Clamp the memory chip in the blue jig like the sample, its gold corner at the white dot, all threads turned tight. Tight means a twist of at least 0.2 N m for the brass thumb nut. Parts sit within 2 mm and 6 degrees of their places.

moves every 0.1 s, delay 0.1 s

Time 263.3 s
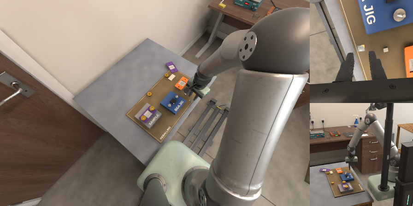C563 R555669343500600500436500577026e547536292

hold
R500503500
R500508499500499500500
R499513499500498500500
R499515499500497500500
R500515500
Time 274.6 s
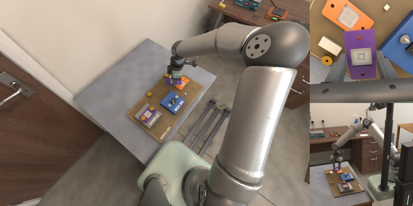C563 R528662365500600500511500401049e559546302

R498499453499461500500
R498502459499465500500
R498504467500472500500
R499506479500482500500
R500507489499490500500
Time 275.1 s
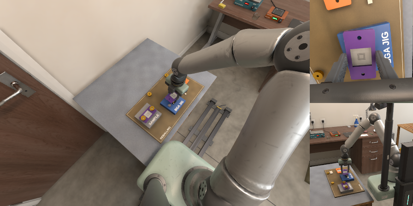C563 R527663340500600501573500432049e564538291

R500504495
hold
R500500500
hold
hold
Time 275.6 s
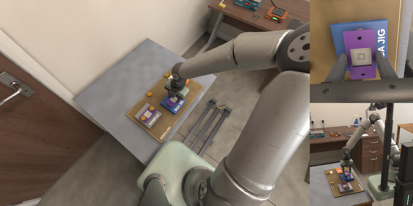C563 R527665338500600500577500436049e565538292

R500502500
R500505501
R500506501
R500506500
R500505500
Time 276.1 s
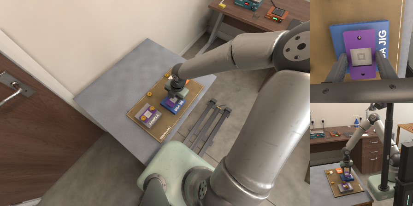C563 R527667338500600500577500436049e564540293

R500505500
R500505500
R500506500
R500506500
R500504500
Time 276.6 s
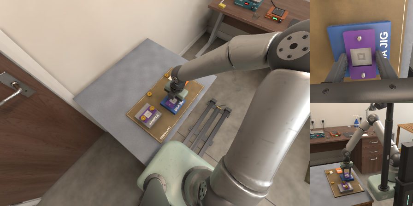C563 R527670338500600500577500436049e564541295

R500502500
hold
hold
R500500500
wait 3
R500500500500500500510
R500500500500500500509
hold
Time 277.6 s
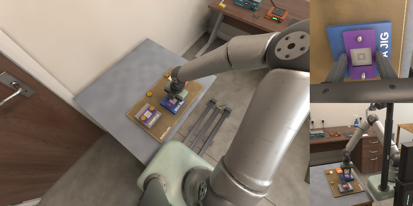C563 R527670338500600500577500436051e564541295

hold
R500498500
R500493500
R496487501
R485482506
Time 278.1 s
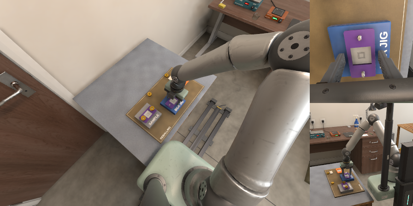C563 R526667339500600500577500436058e564540294

R473481511
R461489516
R454498519500500500479
R452505521
R456509519
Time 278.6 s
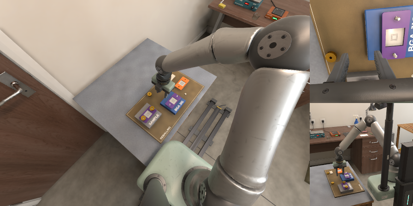C563 R505663347500600500577500436037e554544301

R463513516
R472514512
R483513507
R493510503
hold
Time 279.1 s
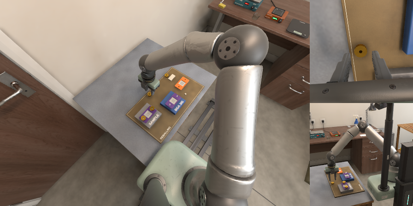C563 R492670353500600499577499436037e545553308

hold
hold
hold
R500505500
R500510500
R499514500
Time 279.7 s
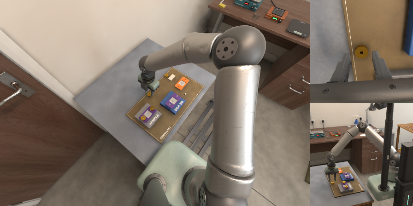C563 R492671353500600500577500436037e545554309

R500515499
R500513499
R500507500
R500503500
hold
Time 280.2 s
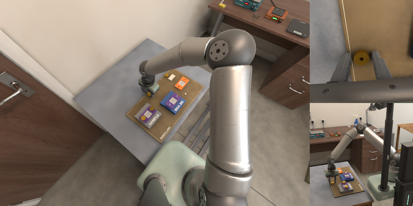C563 R492677353500600500577500436037e543557311

hold
R500500500500500500463
hold
hold
hold
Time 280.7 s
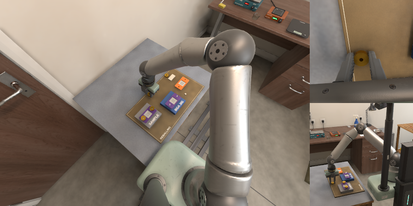C563 R492677353500600500577500436025e543557311

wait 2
R501494499500499500500
R504487497500496500500
R513480491500486500500
R523477484500476500500
R531477478500468500500
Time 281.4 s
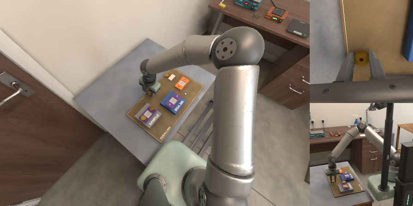C563 R496671350500600500586500449025e550551306

R534480475500463500500
R536484473499462500500
R536488473499462500500
R532494477499466500500
R525499481500472500500
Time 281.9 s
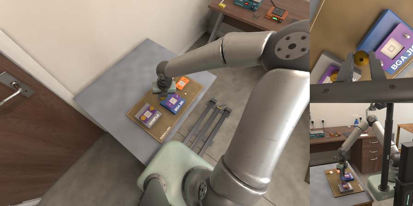C563 R515662336500600500599500515025e569542294

R516504488500482500500
R509506493500490500500
hold
hold
hold
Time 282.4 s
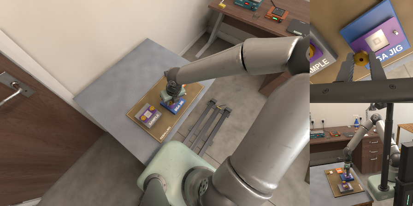C563 R521664331500600500592500538025e573542292

hold
R500501500
R500502500
R500504501
R500505501
R500505500
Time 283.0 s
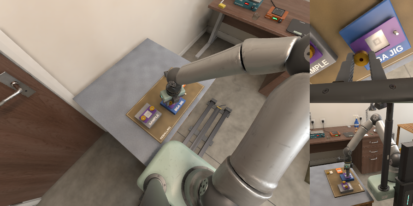C563 R521665332500600500592500538025e573543294

R500505499
R500506500
R500505500
hold
hold
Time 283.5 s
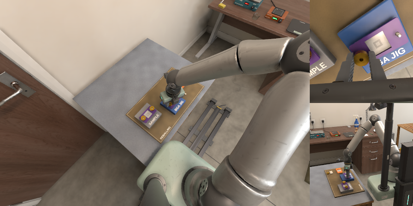C563 R521667331500600500592500538025e572544295

R500501500500517500500
R500502500500535500500
R499502500500546500500
R499502500500552500500
R499502500500555500500
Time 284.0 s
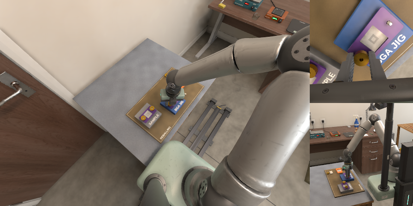C563 R521667331500600500599500485025e565540293

R499502500500556500500
R499502500500556500500
R499502501500555500500
R499502501500555500500
R499502501500556500500
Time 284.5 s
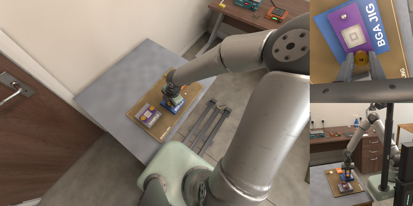C563 R521667332500600500547500412025e556536291

R499502501500556500500
R499502501500556500500
R499502501500556500500
R500502501500556500500
R500502501500555500500
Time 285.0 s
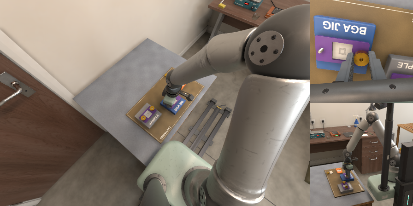C563 R521667332500600500447500415025e545533288

R500502501500555500500
R500502501500556500500
R500502501501556500500
R500502501501556500500
R500502501500556500500
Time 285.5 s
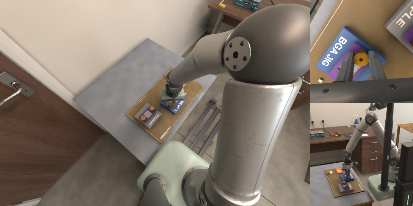C563 R521667332500600500401500513025e534532285

R500502501500556500500
R500502501500555500500
R500502501500556500500
R500502500500556500500
R500502500500556500500
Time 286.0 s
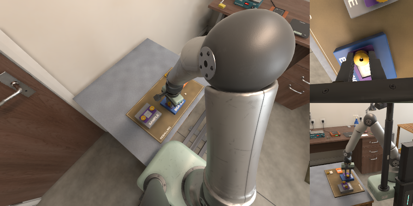C563 R521667332500600500461500592025e524532283

R500502500500556499500
R500502500500555499500
R500502500500555500500
R500502500500556500500
R500502500500555500500
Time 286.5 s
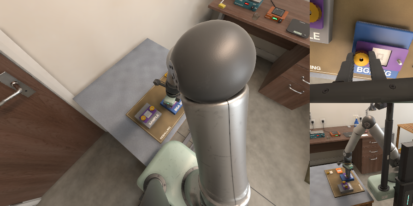C563 R521667331500600500560500580025e514534281

R500502500500550500500
R500502500500541500500
R500502500500524500500
R500502500500509500500
hold
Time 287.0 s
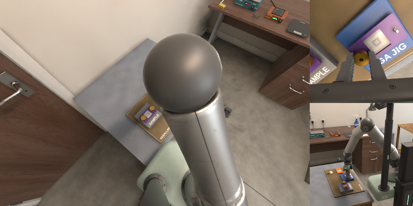C563 R521667331500600500597500523025e508536279

hold
R500500500
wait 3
R500500500500500500510
R500500500500500500509
hold
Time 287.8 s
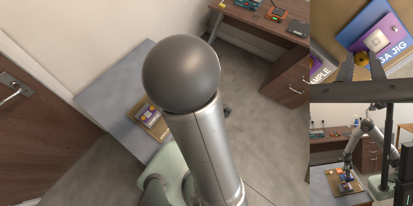C563 R521667331500600500597500523035e508536279

hold
R500500500500494500500
R500501501500478500500
R500502501500463500500
R500501501500453500500
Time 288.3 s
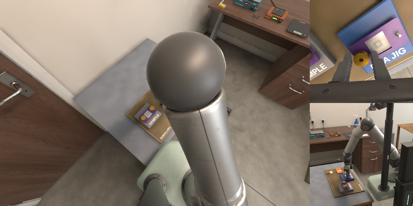C563 R521668332500600500586500551034e511535280

R500500500500447500500
R500500500500445500500
R500500500500445500500
R500500500500446500500
R500499500500446500500
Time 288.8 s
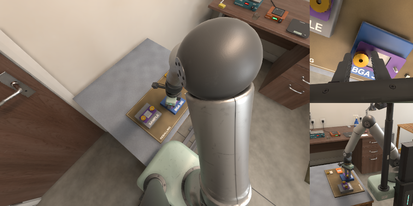C563 R521668332500600500501500600034e521533283

R500499500500445500500
R500500500500445500500
R500500500499446500500
R500500500499446500500
R500500500500445500500
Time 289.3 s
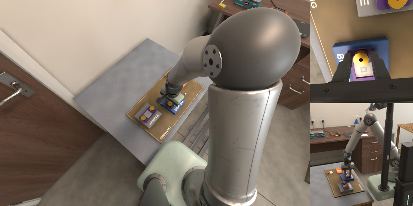C563 R521668332500600500414500551034e531532285

R500500499500445500500
R500500500500446500500
R500500500500446500500
R500500500500445500500
R500500500499445500500
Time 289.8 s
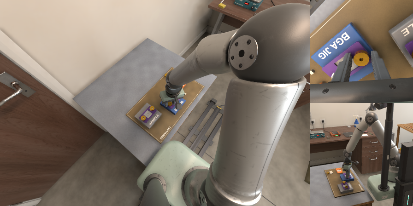C563 R521668332500600501408500461034e539532287

R500500500499446500500
R500500500500446500500
R500500500500445500500
R500500500500445500500
R500500500500446500500
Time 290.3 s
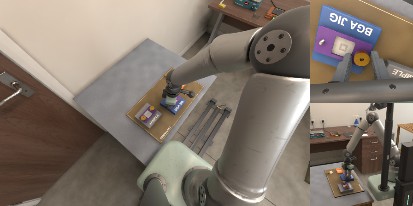C563 R521668332500600500498500400034e551535290

R500499499500446500500
R500500500500446500500
R500500500500445500500
R500500500500445500500
R500500500499446500500
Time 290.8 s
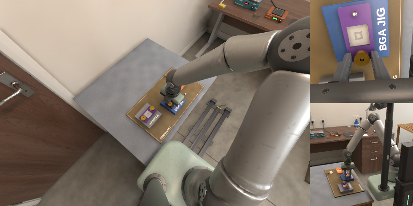C563 R521667332500600500585500448034e563538293

R500500500499446500500
R500500500500448501500
R500500500500453501500
R500500500500464500500
R500500500500482500500
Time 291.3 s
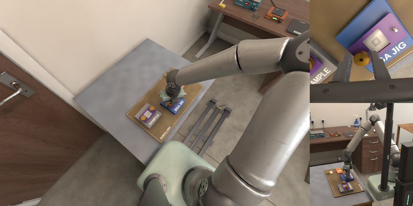C563 R521667332500600500594500534034e573544295

R500500499500495500500
hold
R500500500500500500466
hold
hold
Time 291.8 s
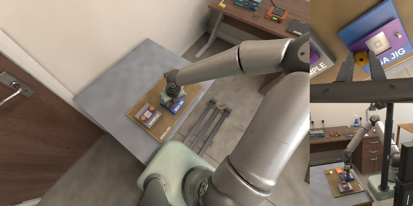C563 R521667332500600500592500539025e574545295

hold
R500500500500507500500
R500500500500523500500
R500500500500537500500
R500500500500547500500
R500500500500553500500
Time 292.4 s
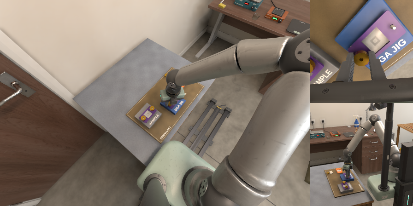C563 R521667332500600500600500499025e568541294

R500500500500555500500
R500500500500555500500
R500500500500554500500
R499500500500554500500
R499500500500555500500
